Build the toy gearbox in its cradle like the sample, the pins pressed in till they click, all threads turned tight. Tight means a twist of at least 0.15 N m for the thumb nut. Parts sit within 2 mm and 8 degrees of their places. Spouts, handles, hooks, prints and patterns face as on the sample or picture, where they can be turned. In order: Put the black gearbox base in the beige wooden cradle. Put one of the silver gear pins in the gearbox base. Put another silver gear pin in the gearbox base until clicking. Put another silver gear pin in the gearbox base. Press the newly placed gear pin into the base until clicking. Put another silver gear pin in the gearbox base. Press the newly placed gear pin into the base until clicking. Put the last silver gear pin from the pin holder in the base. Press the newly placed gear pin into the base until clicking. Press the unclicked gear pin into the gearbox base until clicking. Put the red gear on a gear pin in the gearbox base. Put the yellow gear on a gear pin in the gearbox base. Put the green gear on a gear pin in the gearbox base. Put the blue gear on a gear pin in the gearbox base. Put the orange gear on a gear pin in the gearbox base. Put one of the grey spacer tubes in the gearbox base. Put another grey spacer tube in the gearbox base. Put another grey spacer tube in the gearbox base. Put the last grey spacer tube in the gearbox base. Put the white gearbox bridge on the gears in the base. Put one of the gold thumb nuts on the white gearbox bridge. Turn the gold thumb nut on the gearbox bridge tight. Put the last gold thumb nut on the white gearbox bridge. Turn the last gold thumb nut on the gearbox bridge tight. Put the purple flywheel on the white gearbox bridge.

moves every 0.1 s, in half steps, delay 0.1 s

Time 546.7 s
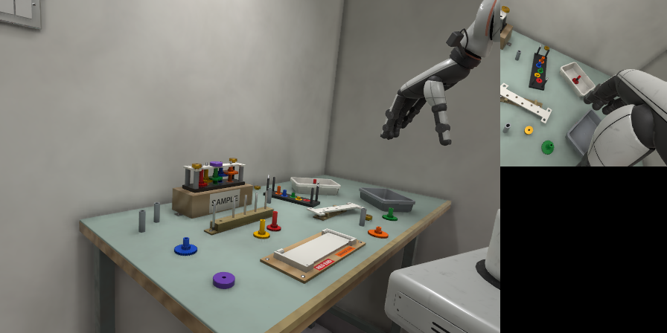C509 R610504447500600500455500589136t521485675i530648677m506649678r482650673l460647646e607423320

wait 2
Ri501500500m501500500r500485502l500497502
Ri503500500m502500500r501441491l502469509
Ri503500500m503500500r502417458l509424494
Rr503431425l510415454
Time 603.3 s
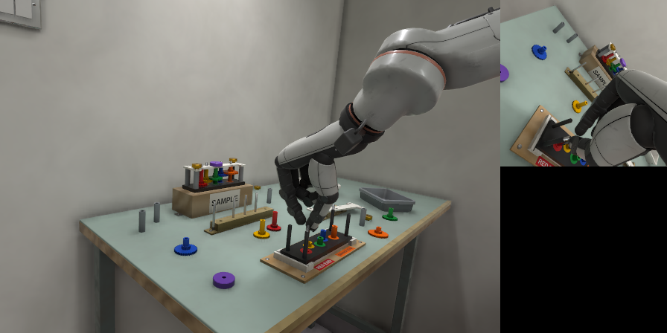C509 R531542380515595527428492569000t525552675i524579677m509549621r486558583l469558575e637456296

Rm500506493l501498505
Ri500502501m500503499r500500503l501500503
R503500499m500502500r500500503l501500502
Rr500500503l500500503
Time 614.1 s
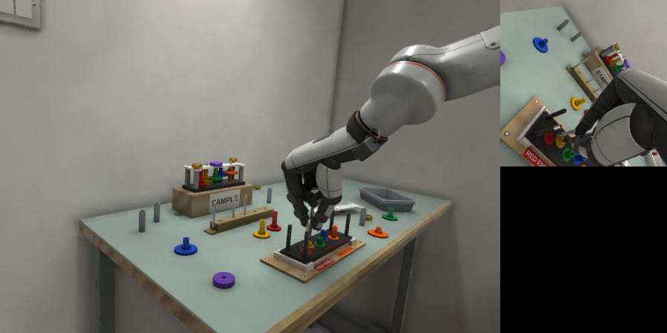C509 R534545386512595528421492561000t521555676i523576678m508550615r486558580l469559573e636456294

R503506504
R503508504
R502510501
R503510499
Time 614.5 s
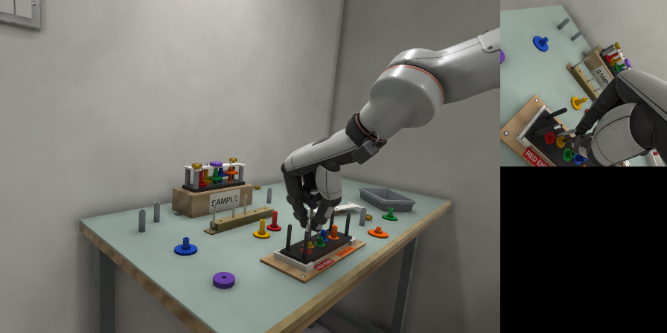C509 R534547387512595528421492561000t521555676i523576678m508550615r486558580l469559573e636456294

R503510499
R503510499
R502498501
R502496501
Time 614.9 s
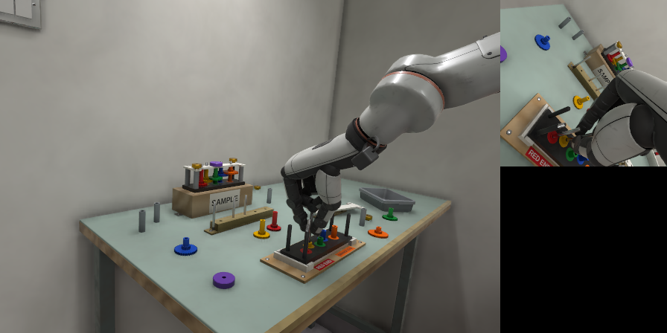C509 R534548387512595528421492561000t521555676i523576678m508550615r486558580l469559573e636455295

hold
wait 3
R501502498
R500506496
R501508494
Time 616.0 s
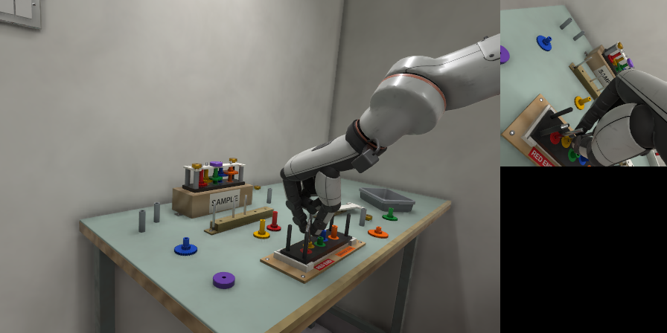C509 R534549386512595529421492561000t520555676i523576678m508550615r486558580l469559573e636455295

R503520499
R503514499
Rm500498504
Rm499498504
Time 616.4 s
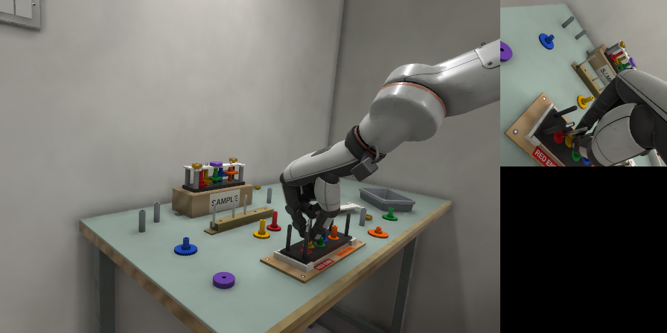C509 R534551386512595529421491561000t520555676i523575678m508549615r486558580l469559573e635455295

Rm499499504
Rm499499505
R504506500m500500506
R504500500
R504498502
Rm501499505
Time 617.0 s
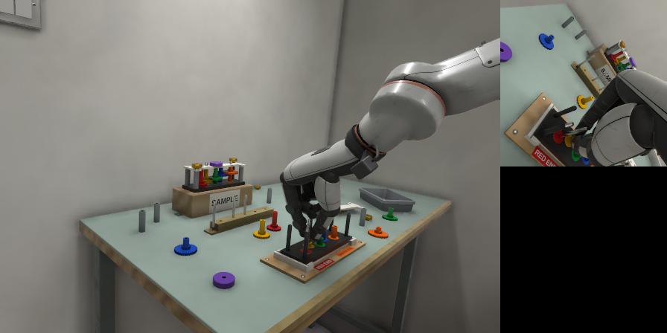C509 R534551386512595529421492561000t521555676i523575678m507548617r486558580l469559573e635455295

R503500499m501500506
Rm502500506
Rt500509497i501492497m501501504
Rt499503499i500497499m500500501
Rt498499500i500501500m499500500
Rt498498500i500501500
Rt498497500i500501500
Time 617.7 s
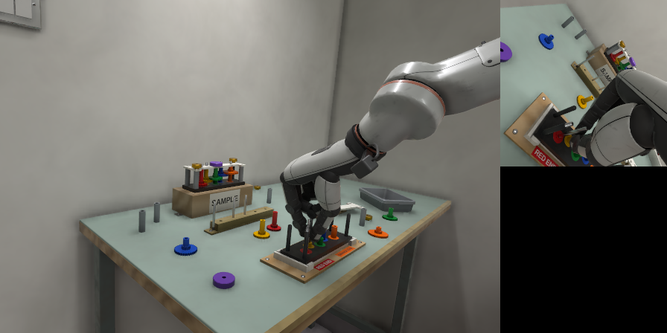C509 R534551386512595528421492561000t523554676i523577678m508548617r486558580l469559573e635455295

Rt499497500i500502500
Rt499494500i499508499m500504497r500499503l500499502
Rt500496500i499509499m501507492r500499505l501496504
Rt500498500i499507500m501510489l501497507
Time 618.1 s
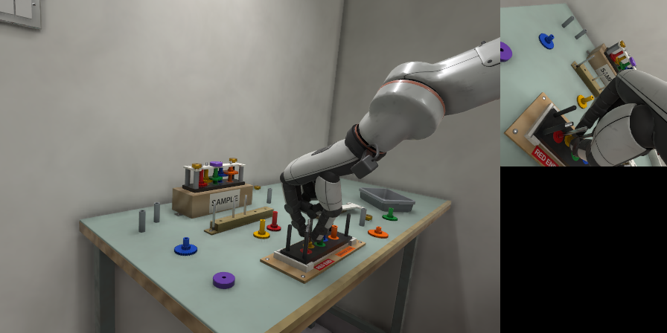C509 R534551386512595528421492561000t521550676i523579678m508549616r486558581l469559573e635455295

Ri499503501m500506495r499500508l500499504
R502496501m500505497l500500503
R502482501i500499500m500503500r500500506l500500502
R500464500r500500503l501500502
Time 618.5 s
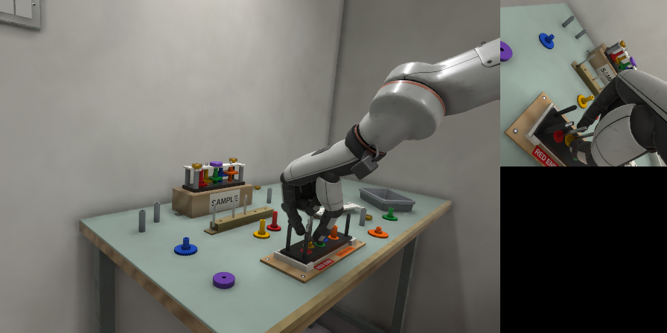C509 R534551386512595528421492561003t521548676i522586678m509559607r486557590l469556579e635455295

R500444500m500501499r500500503l501500502
R499436502m500501499l501500502
R493442510r500500501l500500503
R484456523
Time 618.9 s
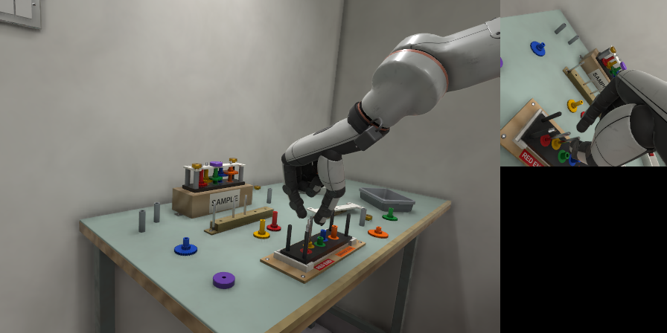C509 R534540386512595529421492561004t522548676i522585678m509561606r486557594l470556582e638456293

R469476545500502500500
R453490564500504500500l501500501
R442500578500506500500
R439500584502506501500
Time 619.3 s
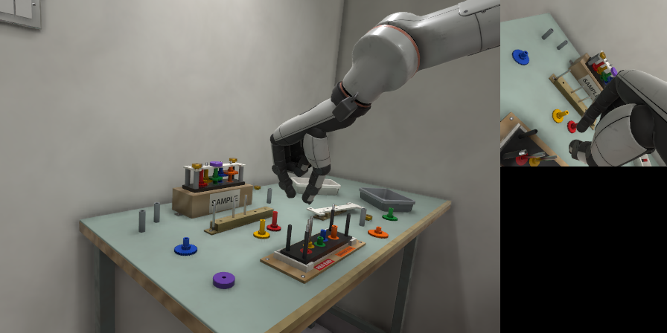C509 R527534395513595528422492562004t522548676i522585678m509562605r486557594l469556584e629455299

R438500585502506501500
R440500582
R443500579504504502500
R450500571
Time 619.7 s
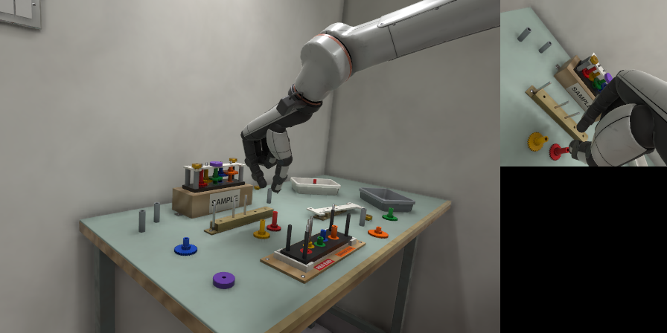C509 R513534413515595526425494565004t522548676i522585678m509562605r486557594l470556585e612456313

R458504558504504502500
R471510541
R484526523
R496540509
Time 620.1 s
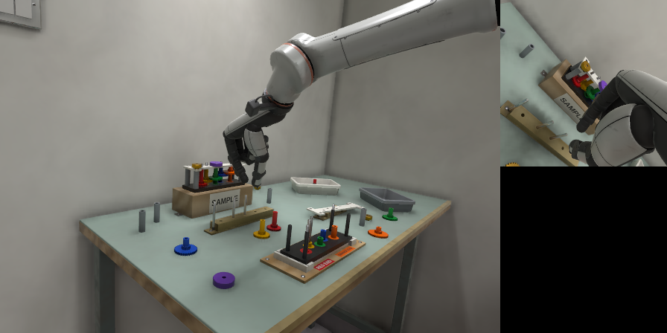C509 R503536425516595526427494568004t522548676i522585678m509562605r486557594l470556585e600461324

R499550502
R501548498
R501538498
R503528499
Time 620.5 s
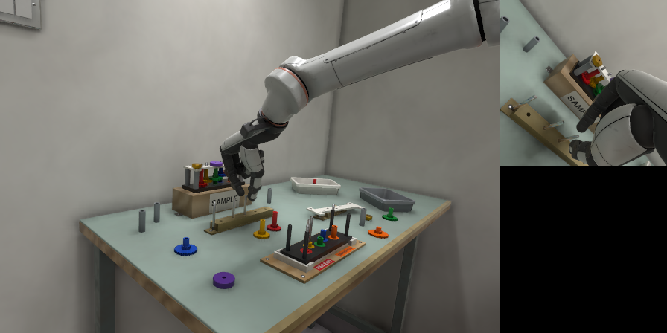C509 R502546427515595527427493568004t522548676i522585678m509562605r486557594l470556585e598462326

R504514497
hold
hold
hold
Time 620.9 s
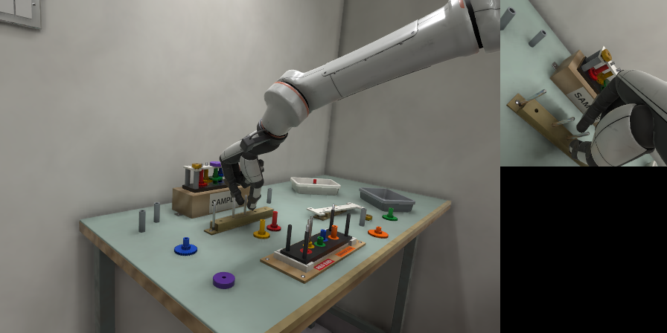C509 R502550427515595527426492567004t522548676i522585678m509562605r486557594l470556585e598462326

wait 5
R500496500t500504500i500496500
R498496499
Rt500504500i501495500
Rt500503500i501495500
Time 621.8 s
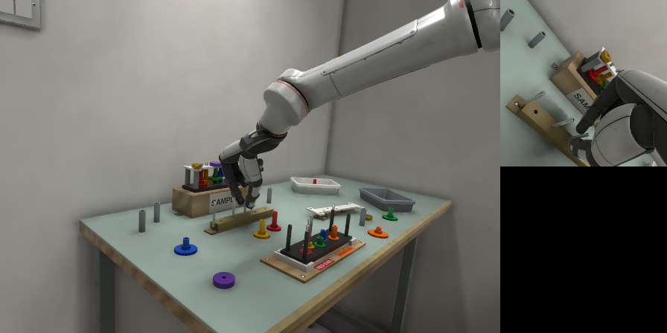C509 R502550427515595527426492567000t522551676i523582678m509562605r486557594l470556585e597462326

Rt500503500i501495500
Rt499503500i500495500
Rt500499500i500499500
Rt500503499i500496498m500500499r500500499l500500499
